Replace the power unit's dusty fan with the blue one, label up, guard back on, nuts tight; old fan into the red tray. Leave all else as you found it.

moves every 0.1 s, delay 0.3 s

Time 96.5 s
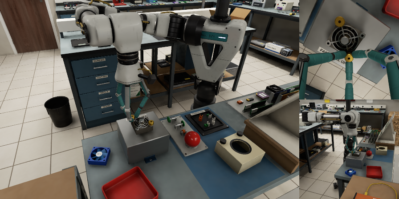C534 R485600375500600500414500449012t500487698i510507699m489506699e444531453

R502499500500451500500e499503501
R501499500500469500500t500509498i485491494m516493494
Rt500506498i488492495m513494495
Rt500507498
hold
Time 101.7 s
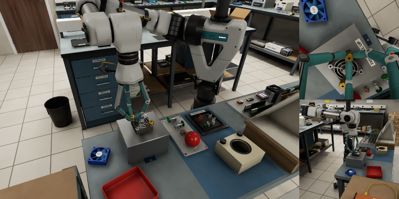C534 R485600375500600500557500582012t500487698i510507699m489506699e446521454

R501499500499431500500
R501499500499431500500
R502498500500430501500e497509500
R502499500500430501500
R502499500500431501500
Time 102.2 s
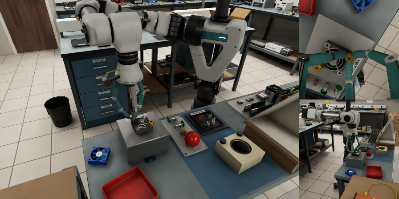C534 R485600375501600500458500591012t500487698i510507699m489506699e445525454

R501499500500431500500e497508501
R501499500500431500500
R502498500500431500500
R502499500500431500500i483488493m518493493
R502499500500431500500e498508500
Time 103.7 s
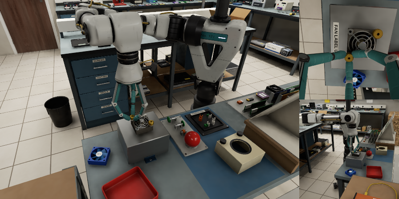C534 R485600375500600500493500400012t500487698i511506700m490507699e443533453

R502498501t500509497i487492494m513494495
Rt500503499i495497498m504498498
R502497500t500499500i501500500m499500500
R502497500500502500500i501500500m499501500
R502496500500514500500t500498500i501501500m499501500
R501496500500529500500t500498500i502501500m499501500
R501497501500546501500t500497500i503502500m498501500e500495503
R501499501500558500500i504502500m497502500
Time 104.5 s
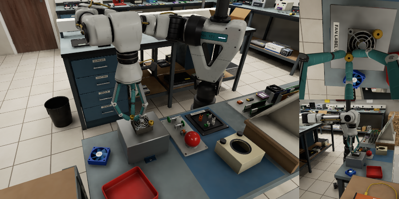C534 R485599375501600500493500400016t500485699i512507700m488507699e443533453

R502499501500565500500
R502499500500568500500t500499501m498501500
R502499500500569500500e501492501
R502499500500569500500
R501499501500569500500
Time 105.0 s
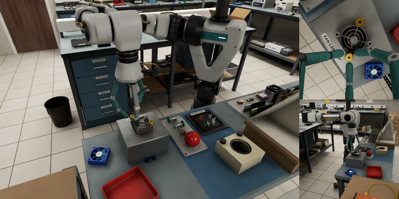C534 R485599375500600500432500426024t500482699i517509700m485510699e443532453

R501499501500569500500t500499500e501493503
R501499500500570500500
R502498500500570500500
R502499501500569500500e501493503
R501499500500569500500
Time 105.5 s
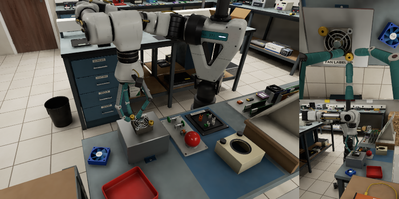C534 R485599375500600500402500521026t500481700i517509700m484510699e444528454

R501499500500569500500
R502498500500569500500e502492502
R502499501500569500500
R501499500500569500500
R501499500500569500500e503490502
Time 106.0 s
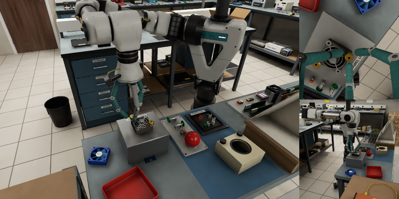C534 R485599375500600500469500595026t500480700i517509700m484510699e445525454

R501498500500569500500
R502498500500569500500
R502499501500569500500
R501499501500569500500e503491502
R501499500500569500500
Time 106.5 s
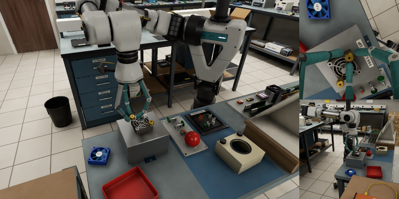C534 R485599375500600500566500575026t500480700i517509700m484510699e446520455

R502499500500569500500
R502501500500568500500t500503500i497499500m502498500e505489500
R501501500500560500500t500506500i495498500m504497500
R501501501500547500500i495497500
R502500501500517500500t500506500i495497500m504498500
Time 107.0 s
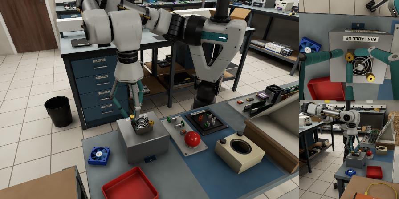C534 R485599375500600500596500471026t500480700i517509700m484510699e449514455

R502500501500486500500t500506500i499499500m504498500
R501500500500459500500t500500499m501500500
R501500500500443500500t500506497i492495496m506496497e495511500
R502500500500435500500t500511496i485491494m513493495
R502498500500432500500
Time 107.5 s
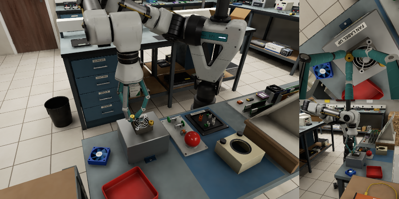C534 R485599375500600500576500435015t500487700i512507700m488507700e449513455

R502498500500431500500t500512496i485491494m514493495
R501498500500430500500t500513496i484490494m516493494
R502499500500430501500t500514495i483489493m517492493e496510500
R502498500500431501500
R502498501500431501500i482488492m517491493
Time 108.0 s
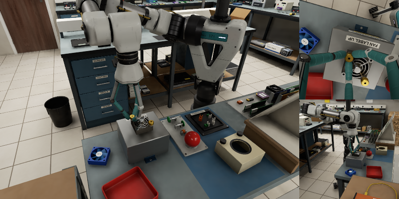C534 R485600375501600500597499523013t500487699i511507699m489506699e447518455

R502499501500431500500
R501499501500431500500e496512500
R501499501500431500500
R501498500500431500500
R501499501500431500500e497509501
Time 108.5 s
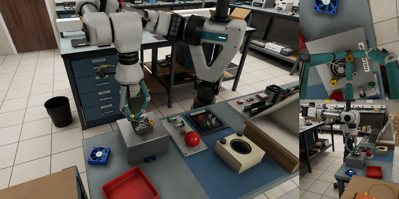C534 R485600375500600500529500596012t500488699i511506700m489506699e446523454

R501498501500431500500
R501498501500431500500
R501499500500431500500e496510501
R501499500500431500500
R501498500500430500500e499507501
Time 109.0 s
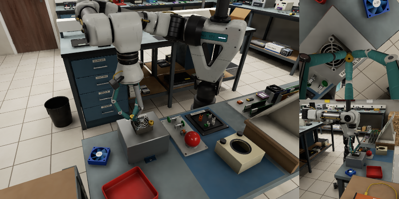C534 R485600375500600500432500574012t500488699i511506699m489506699e445526454

R501499500500430500500
R501498500500431500500
R501499500500431500500e498507501
R501499500500431500500
R501498500500432500500
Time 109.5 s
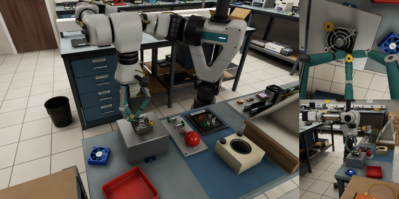C534 R485600375500600500402500478012t500488699i511506699m489506699e444530453

R501499500500440500500i483489493m518492493
R501499500500451500500
R501498500500469500500
hold
R502499500
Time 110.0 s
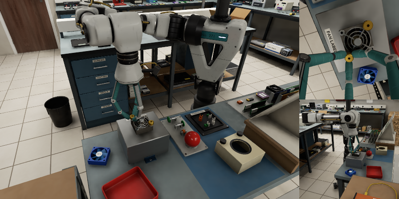C534 R485600375500600500467500406012t500488699i511506699m489506699e443533453

hold
hold
R502498500t500507498i491495497m509495497
Rt500499500i500500501m501500500
R502497500i501500500m499500500
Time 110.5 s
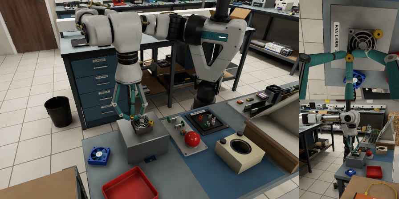C534 R485600375500600500493500400012t500488699i512506700m490507699e443534453

R502497500500502500500t500499500i501501500m499501500
R502497500500514500500t500499499i502501499m499501499e500496502
R502497501500529500500t500498499m498501499
R501497501500546501500t500495500i504503500m496502500
R501498501500558501500t500496501
R501499500500565500500i502502500e500495503
R502499500500568500500
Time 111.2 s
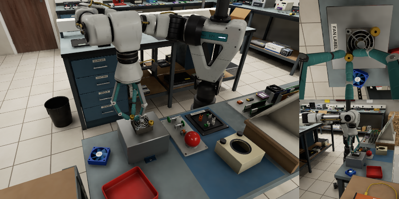C534 R485599375501600500479500402018t500484699i514507700m487508699e443533453

R502498500500569500500
R502498501500569500500e500494504
R501499500500569500500
R501499501500569500500
R501499500500569500500e502492502
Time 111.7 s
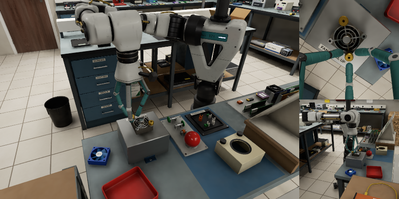C534 R485599375500600500408500460026t500480700i517510700m484510699e444530453

R502499500500569501500
R502499500500569501500
R502498501500569500500
R501498501500570500500e501492504
R501499501500570500500
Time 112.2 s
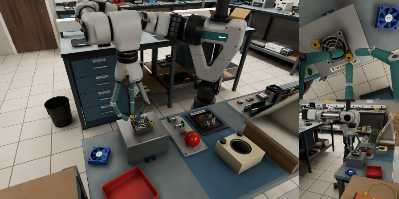C534 R485599375501600500419500559026t500480700i517510700m484510699e445526454

R501499500500569500500
R502499500500569500500e502491503
R501498500500569500500
R501498501500569500500
R501499500500569500500
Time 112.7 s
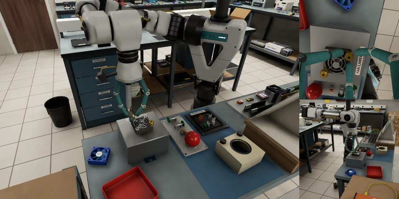C534 R485599375500600500510500599026t500480700i517510700m484510699e445523454

R501499500500569500500e503491502
R502499500501569500500
R502499500500569500500
R502500501500569500500e504489502
R501500501500568500500t500503500i497498500m502499500
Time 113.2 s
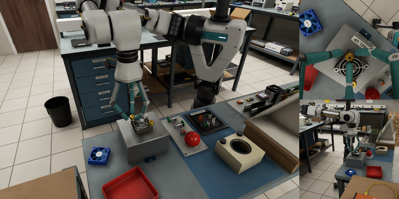C534 R485599375500600500591500542026t500480700i517510700m484510699e447518455

R501501500500560500500t500505500i495497500m504497500
R502501500500547500500t500505500i495497500
R502501500500517500500t500505500i495497500m504497500
R502500501500486500500t500505500i499500500m504498500
R501499501500458500500t500500499m501500500e496508501
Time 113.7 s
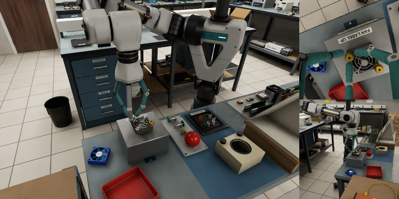C534 R485599375500600500583500445020t500483700i515508700m486509699e449513455

R501499500500442500500t500506498i492495497m506496498
R502499500500435500500t500510496i486491494m513493495
R502499500500432500500t500511496i486490494m514493494
R501499500500431501500t500512496i485490494m515494494e495513499
R501498500500431501500t500513496i484489493m517493493
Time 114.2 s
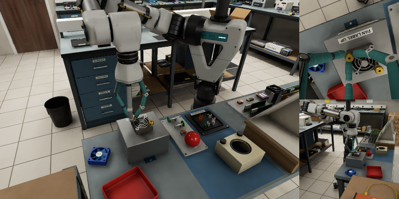C534 R485599375500600500593500463015t500487699i512507700m488506700e448514455

R502498501500431501500i482488492m518492492
R502499501500431500500e495512501
R501499501500431500500
R501498500500431500500
R501499500500431500500e496510501
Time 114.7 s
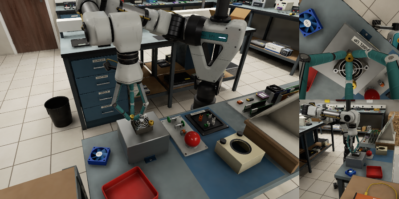C534 R485599375500600500580500561012t500488699i511506700m489506699e447520454

R501499500500431500500
R501498500499431500500
R501499500500431500500
R501498501500430500500e497510500
R501499500500430500500
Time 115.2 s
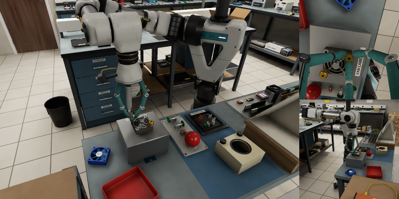C534 R485600375500600500488500599012t500488699i511506699m489506699e445524454

R501498500499431500500
R501499500499431500500e497507502
R501499500500431500500
R502498500500431501500
R502498500500431501500
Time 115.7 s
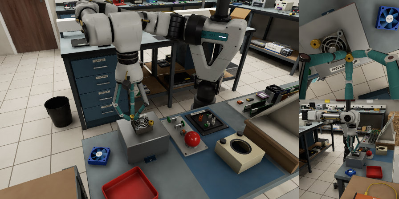C534 R485599375500600500408500539012t500488699i511506699m489506699e444528454

R501499500500431500500e498508500
R501498500500431500500
R501499500500432500500
R502499500500440500500
R502498500500451500500e499504500
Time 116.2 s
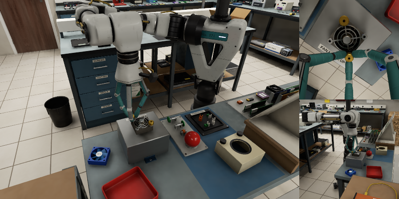C534 R485599375500600500419500441012t500488699i511506699m489506699e443531453

R502498500500469500500
hold
hold
hold
hold
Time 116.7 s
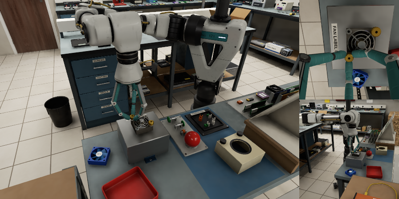C534 R485599375501600500489500401012t500487699i511506699m489506699e443533453

Rt500507498i491494497m509496497
Rt500499500i500500501m501500500
R502497500i501500500m499500500
R502497500500502501500t500499500i501501500m499501500
R501497500500513501500t500499499i502501499m499501499
R501497501500528500500t500498499m498501499
R501497501500546500500t500495500i504502500m496502500
R501498501500559500500t500496501i503502500m497502501e500495503
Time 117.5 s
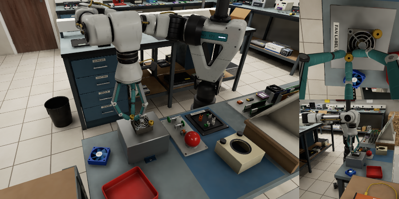C534 R485599375500600500492500400016t500485700i513507700m487507699e443533453

R502499500500566500500
R502499500500568500500
R502499500500569500500e500494503
R501499500500569500500
R501498501500569500500
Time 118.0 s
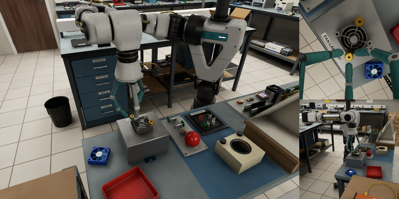C534 R485598375500600500432500427026t500480700i517509700m483509699e444531453

R502499501500569500500e501493503
R502498501500569500500
R502499500500569500500
R501499500500569500500e501492504
R501499500500569500500
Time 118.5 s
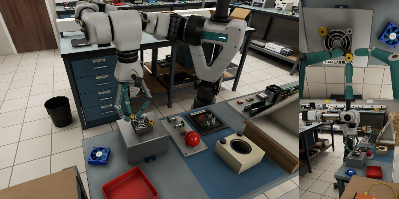C534 R485599375500600500402500521026t500480700i517509699m483509700e444528454

R501498500500569500500
R502498501500569500500
R501499501500569500500e502491503
R501499501500569500500
R502499500500570500500
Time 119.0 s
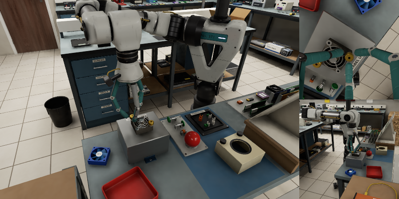C534 R485598375501600500469500595026t500480700i517509699m483509700e445524454

R502499500501570500500
R501499500501569500500e503491501
R501499500500569500500
R502499501500569500500
R502499500500569500500e504489502
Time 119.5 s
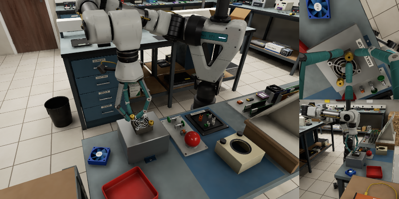C534 R485598375500600500567500575026t500480700i517509699m483509700e446520455

R501500500500569500500
R501500500500568500500t500503500i497499500m503499500
R501501501500560500500t500506500i496498500m504498500
R502501501500546500500i496498500m504498500
R502501500500517500500t500506500i496497500m504497500
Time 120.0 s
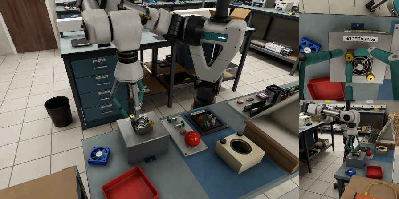C534 R485599375500600500596500470026t500480700i517509699m484509700e449514455

R502499500500486500500t500506500i496498500m504497500e499503499
R501499500500459500500t500502499i498500499m501499499
R501499500500442500500t500507497i492496497m508496497
R502499500500434500500t500512495i487491494m515493494
R502498500500432500500t500515495i483488493m518491493e495512500
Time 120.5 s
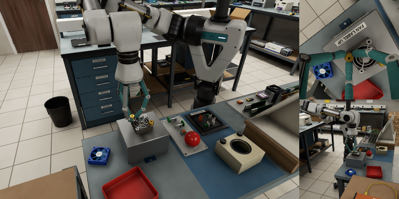C534 R485599375500600500576500435015t500487701i512507700m488507700e449513455

R502498500500431501500t500514495
R502498500500431501500i484489493
R502498500500431500500
R502498500500431500500e495511501
R502498501500431500500
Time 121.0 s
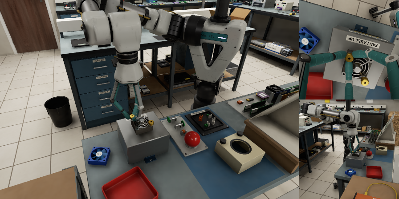C534 R485599375500600500597500523012t500488699i511507699m489506699e447517455

R502498501499431500500
R501498501500431500500
R501498501500431500500e496511501
R501498500500431501500i485488493m518492493
R501498501499431500500
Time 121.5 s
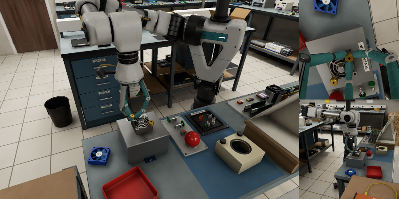C534 R485599375500600500529500596012t500488699i511507699m489506699e446522454

R501498501500431500500e497508501
R501498500500431500500
R501498500500430501500
R501498500500430500500
R501498500500431500500e498508502
